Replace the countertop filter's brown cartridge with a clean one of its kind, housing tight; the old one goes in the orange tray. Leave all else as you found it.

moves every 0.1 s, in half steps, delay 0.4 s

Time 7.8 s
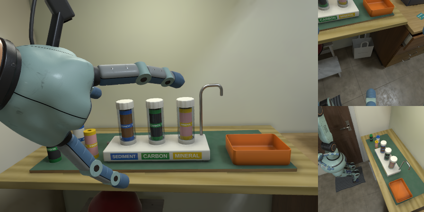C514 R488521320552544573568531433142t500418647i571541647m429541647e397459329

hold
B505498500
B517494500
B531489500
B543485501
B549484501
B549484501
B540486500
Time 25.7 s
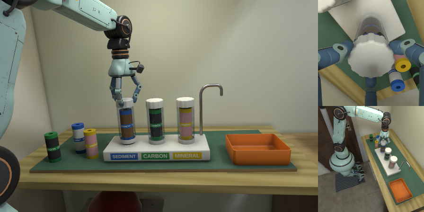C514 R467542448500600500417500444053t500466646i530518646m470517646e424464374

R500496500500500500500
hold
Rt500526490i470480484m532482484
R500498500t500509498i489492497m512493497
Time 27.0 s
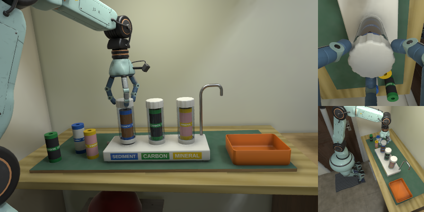C514 R467542448500600500420500440065t500459646i535521647m465520647e424464374

R500500500500604500500
R500500500498606501500
R501500502499608503500
R501500502500606500500
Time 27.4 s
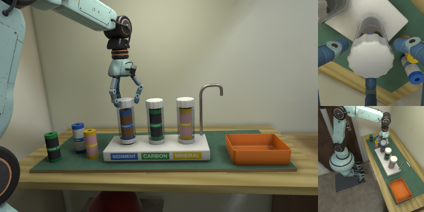C514 R467542447500600500401500514068t500458646i537521647m463521647e424464373

R500500500500606500500
R499500498500606500500
R500500500500606500500
R500500500500606500500
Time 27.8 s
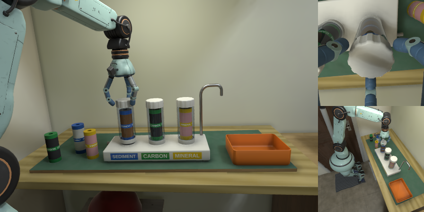C514 R467542448500600500449500586068t500458646i537521647m463521647e424464374

R500500500500606500500
R500500500500606500500
R500500500500606500500
R500500500501606502500
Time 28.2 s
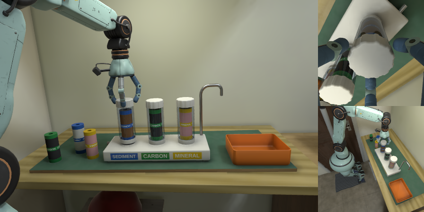C514 R467542448500600500525500597068t500458646i537521647m463521647e424464374

R500500500501606502500
R500500500500606500500
R500500500500608500500
R500500500500606500500
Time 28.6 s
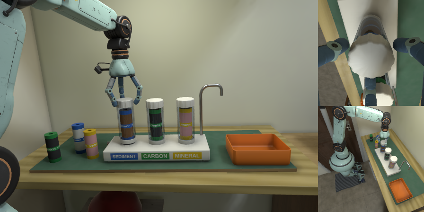C514 R467542448500600500582500558068t500458646i537521647m463521647e424464374

R500500500500606500500
R500500500500606500500
R500500500500606500500
R500500500500604500500
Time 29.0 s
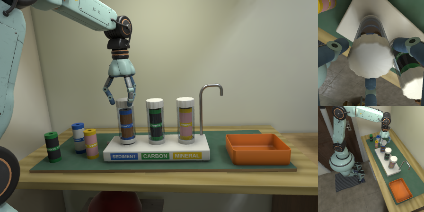C514 R467542448500600500598500482068t500458646i537521647m463521647e424464374

R500500500498604501500
R500500500498606501500
R500500500500606500500
R500500500500598500500
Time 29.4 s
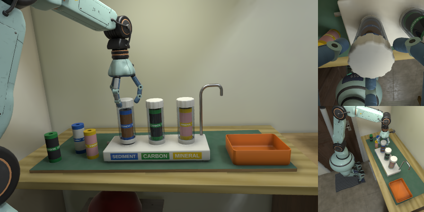C514 R467542448500600500548500412068t500458646i537521647m463521647e424464374

R500500500500564500500
R500500500
hold
hold
